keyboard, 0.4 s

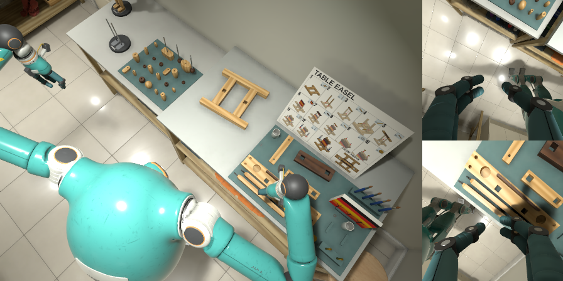R 202 936 150, -6 99 8, 100 6 -2, 24, tips 0 -21 145, 12 20 146, -12 20 146. L -597 801 539, 0 100 0, 95 0 -32, 30, tips 0 25 146, 12 -23 147, -12 -23 147. Base. Camera 1102, -2 93 36, 100 2 0

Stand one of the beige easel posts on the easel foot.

R> d57 f50 s52 k5 e21 l4 L> x1
